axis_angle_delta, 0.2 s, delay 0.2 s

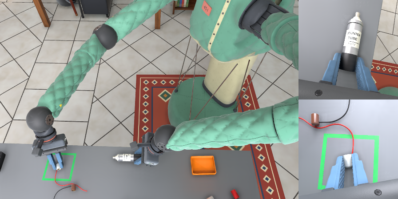R 1025 170 17, 17 47 -87, 94 -33 0, 15. L 754 313 21, 41 -28 -87, -56 -83 0, 29. Camera 899 625 933, -30 -47 -83, -84 55 -1

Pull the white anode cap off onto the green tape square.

right position: 0.0 0.0 0.0; rotation: 0.89 -0.33 0.31 0.1; gripper: 3.6
left position: 0.0 0.0 0.0; rotation: 0.83 -0.51 -0.22 0.2; gripper: 5.2
